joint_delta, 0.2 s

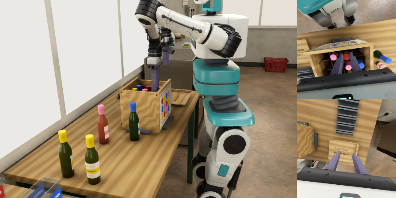R joints 122 107 -108 127 -89 106 37, 267 -453 242, 0 0 -100, -26 -97 0, 50. L joints 114 5 -112 110 -72 64 -98, 324 -26 201, 0 0 -100, 25 97 0, 26. Torso joints 397. Base. Camera 284 1287 614, 6 -94 -34, -100 -5 -3

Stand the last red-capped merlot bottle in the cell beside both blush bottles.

R500500500500500500500500 L490495490499488492505474 B500500500
